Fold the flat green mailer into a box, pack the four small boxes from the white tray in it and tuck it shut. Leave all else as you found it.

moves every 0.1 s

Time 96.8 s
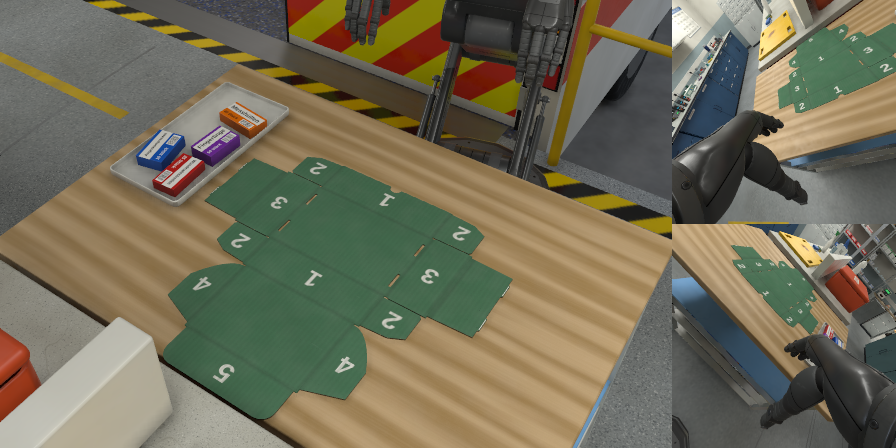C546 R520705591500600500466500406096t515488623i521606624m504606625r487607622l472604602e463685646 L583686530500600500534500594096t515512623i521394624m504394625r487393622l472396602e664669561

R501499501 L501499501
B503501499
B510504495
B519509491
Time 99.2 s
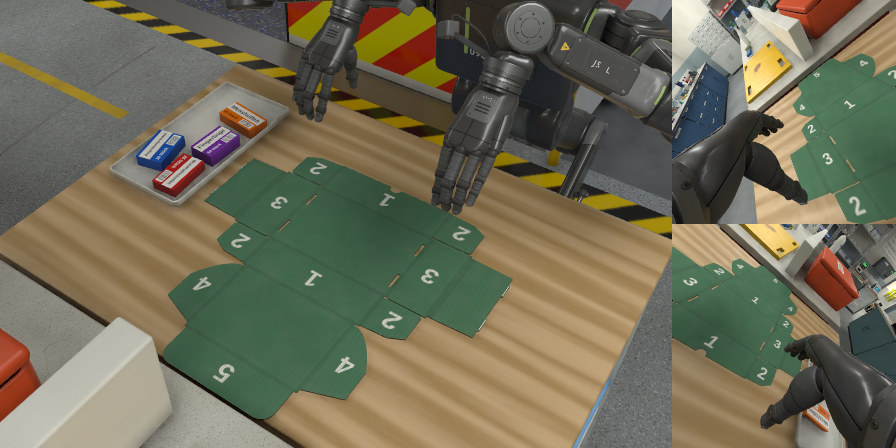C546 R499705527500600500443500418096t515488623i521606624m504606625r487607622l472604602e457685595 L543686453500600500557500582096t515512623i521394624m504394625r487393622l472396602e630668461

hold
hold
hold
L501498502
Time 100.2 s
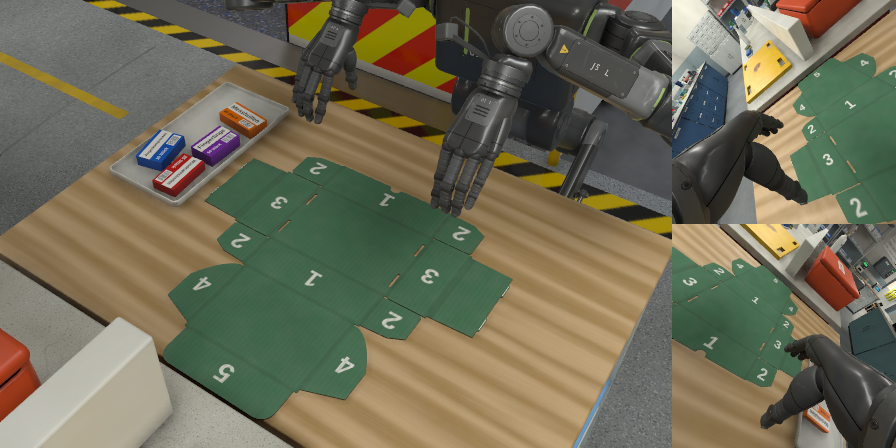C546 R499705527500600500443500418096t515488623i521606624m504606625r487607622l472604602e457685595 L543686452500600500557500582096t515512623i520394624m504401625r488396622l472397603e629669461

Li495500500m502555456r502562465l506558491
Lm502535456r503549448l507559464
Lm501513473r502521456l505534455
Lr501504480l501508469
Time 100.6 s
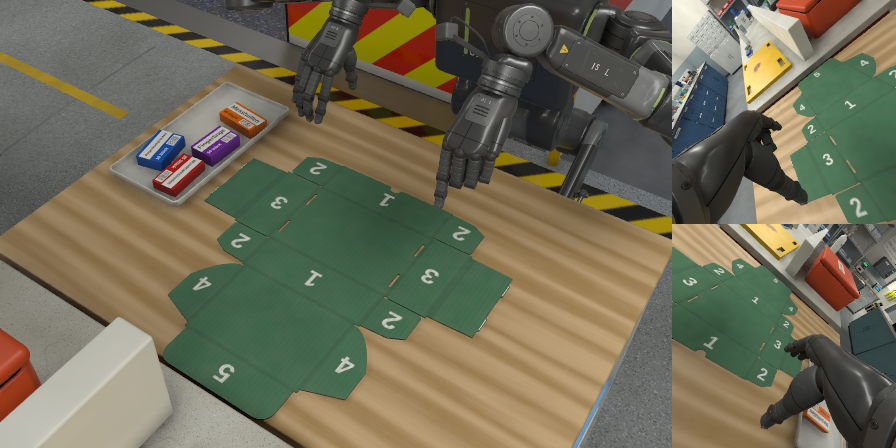C546 R499705527500600500443500418096t515488623i521606624m504606625r487607622l472604602e457685595 L543686452500600500557500582072t515512623i515396624m506455579r490460575l479462575e629669461

Lm500501495l500499486
Lr500500498
Ri499500500m500496500 Lr500500496l501500496
Ri497500500m500476497r500484501l500495502 Lr500500498l500500498
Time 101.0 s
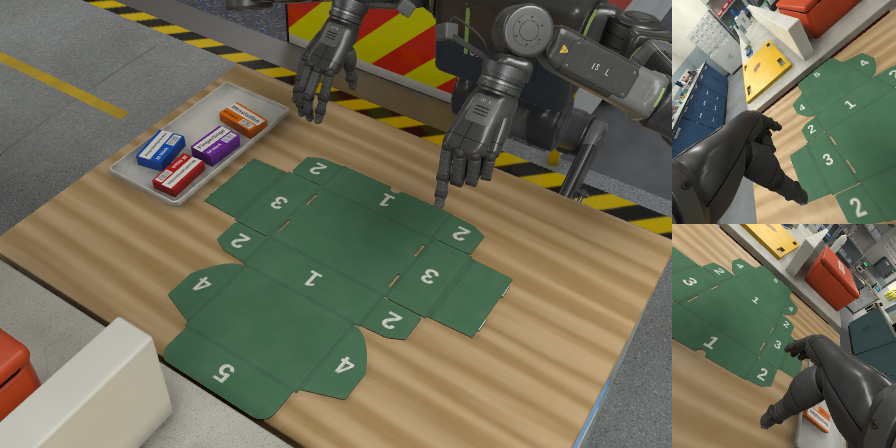C546 R499705527500600500443500418096t515488623i521606624m504606625r487607622l472604602e457685595 L543686452500600500557500582071t515512623i515396624m506456575r490460569l479461561e629669461

Ri496500500m501449480r500456492l502471507 Lr500500498
Ri495500500m502445456r502438465l506442491
Rm502465456r503452448l507441463
Rm501487472r503477457l505466455 Lr500500499
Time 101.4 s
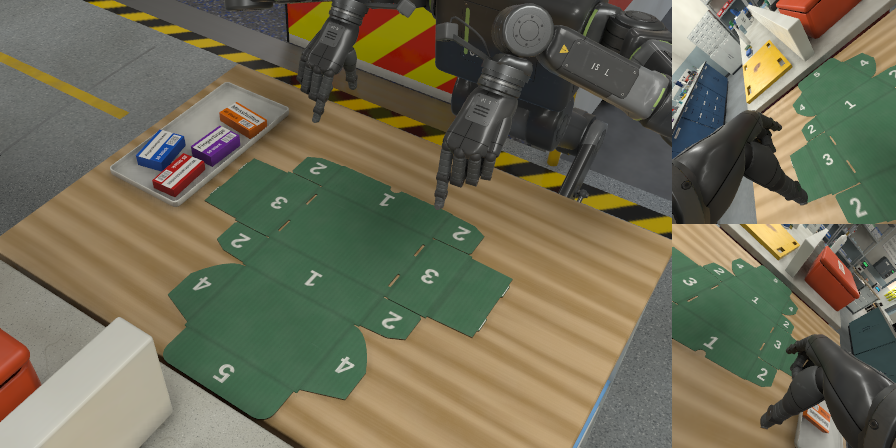C546 R499705527500600500443500418073t515488623i516605624m506546586r489544590l477547595e457685595 L543686452500600500557500582071t515512623i515396624m506456575r490460567l478461560e629669461

Rr501496479l501492466
Rm500499495l500500489
Rr500501496l501500495
R495502494500496500500t500505502i500489502e499501507 L499505497500504500500t500495501i500505501
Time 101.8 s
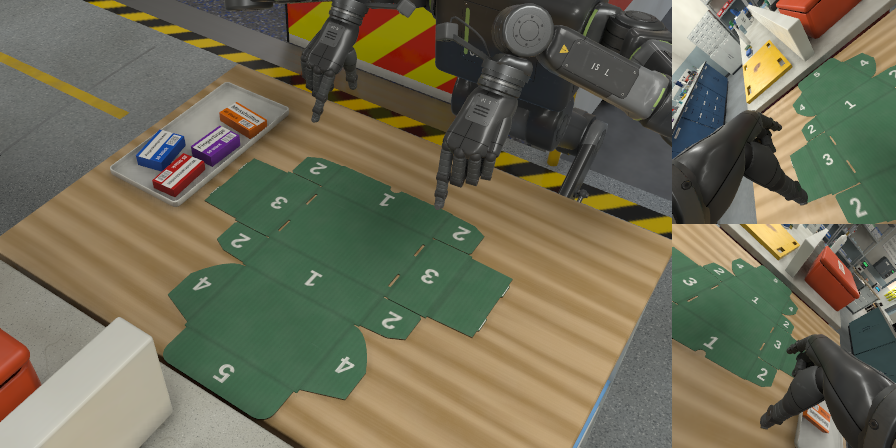C546 R499705527500600500443500418072t515488623i515605624m506544575r490540569l479538562e457685595 L543686452500600500557500582071t515512623i515396624m506456575r490460566l478461559e629669461

R484508482499489500500t500511502i500483500l500501498e499506515 L495515490500511501500t500489501i500511501
R473514471499484500500t500511501i500484497 L491525483499517501500t500488501i500512500
R469517466498481500500t500511500i500488490 L489529481499519502500t500489499i500507499
R469517465498480500500t500509496i501489484 L488529481499520502500t500490494i500508491
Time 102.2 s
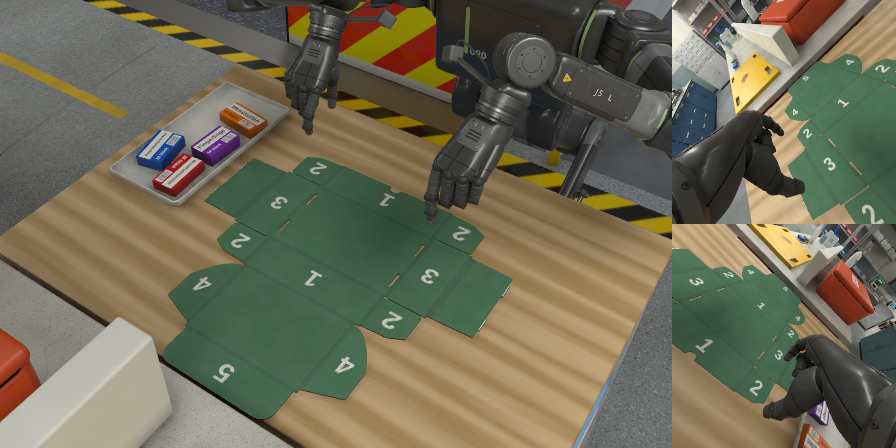C546 R490710517501600500459500409050t515500625i515586621m506544574r490540567l479539560e457689600 L540694447499600499571501570052t515500624i515410625m506456575r490460566l478461559e631675460

R469516466498480501500t500510490i501490487 L489528481500520502500t500488487i500511483
R470516467498480501500t500512483i501491492 L490527482499520502500t501488484i501511483
R469516466497480500500t500510486i500497498 L490528481499519502500t501490488i501509490
R469516466497481500500t500509492 L489528481499519502500i500503497
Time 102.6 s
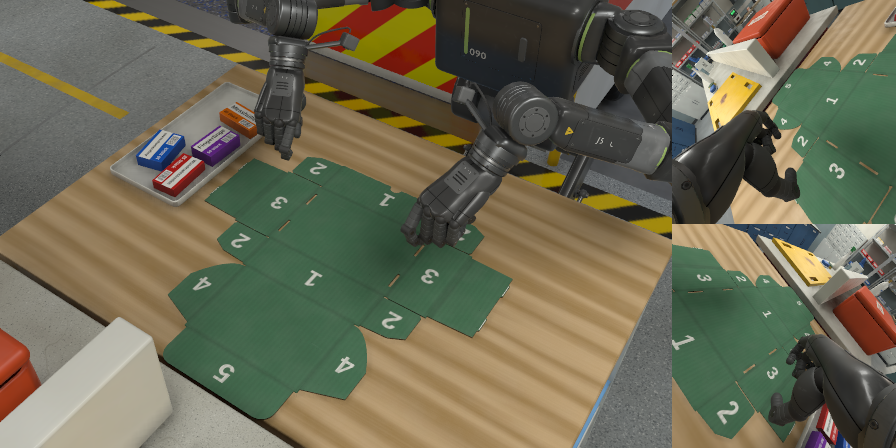C546 R478716504501600498484498401029t516514610i516574608m506544574r490540567l479539560e457695599 L535706439497600499587503549030t517485609i516423608m506456575r490460566l478461559e632683459

R470516466497481500500t500505501i501493498m500500499r500500498l500500499 L489528481499519501500i501504500
R470516466498480501500t500500499i500498500m500499500r500500499 L489528482499520501500t500497499i500501500
R470516466498480500500t501501498e505506472 L489528482499520502500t500495499i501505499m500500499r500500499l500500499
R470516466498480501500t500499497 L489528482499520502500t500499500i500501500r500499500l501500500
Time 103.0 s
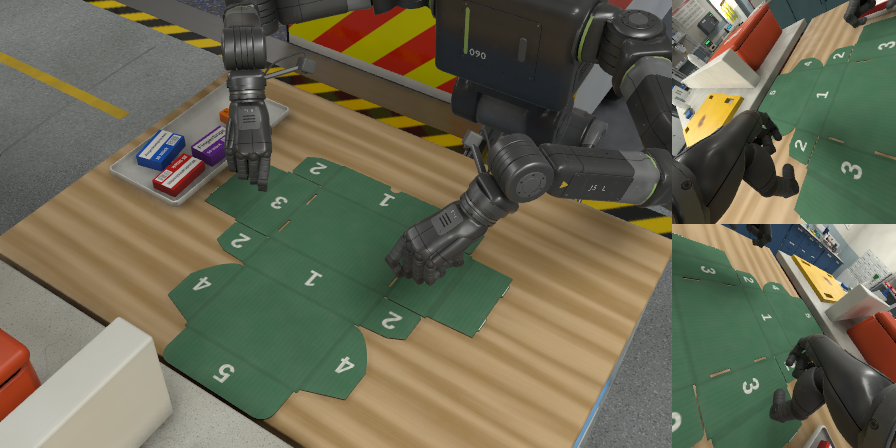C546 R466723491502600496510496401024t516518608i517571607m506543574r490540566l479539559e458698591 L530717432496600500597504525024t516480607i517427608m506456574r490460566l478461559e628690459

R470516467498481501500t501502499 L490528481499520502500t500497499i500504499r500500499
R471515467498481501500t500506499i501494498m500501499r500500499 L490527482499519502500t500492498i501509497m500500497r500500497l500499498
R471514469498482501500t501513497i502488495m500500497r500500497l501500498 L490525483499518501500t500501500i500501500m500500501r500501500l500500501
R476512474498484501500t500501500i500502500m500501500r500500501l500500501 L491521486499516501500t500502501i499496501r500500501l500500501
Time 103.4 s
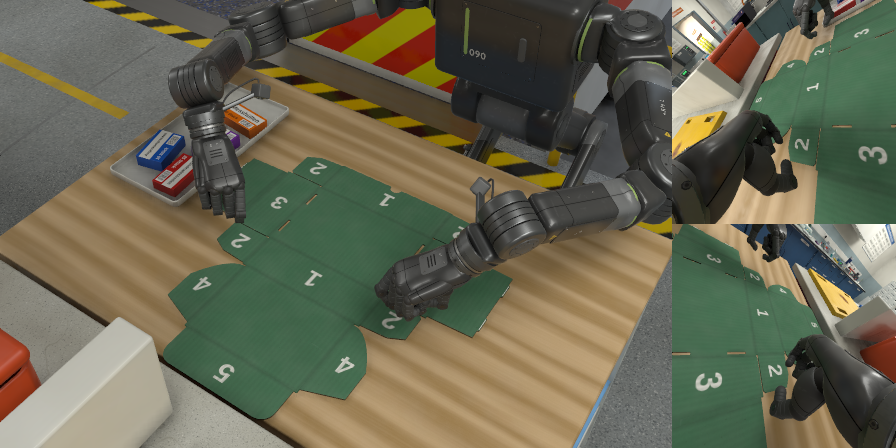C546 R455729478503600495535494406016t517524606i518567606m506544573r490540565l479539559e463699575 L526728425494600501600506500015t516475605i518434606m506456572r490460564l479461558e619696460

R486507485i499506502m500500501l500500501 L495512492m500500502
hold
L502498501i500499500
hold
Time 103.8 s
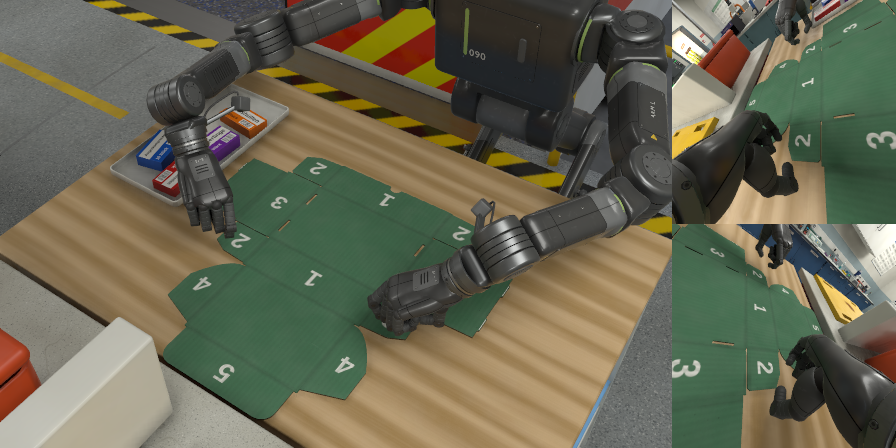C546 R451731474503600494542493409021t516522606i517572608m506544574r490540566l479539560e466698568 L525731422493600501599507492022t516479607i517427607m506456574r490460566l479461560e614697461

R500500501500500500500
hold
R501503501499500499500 L500503501500501501500
R501514501497500499500 L498515503500501504500
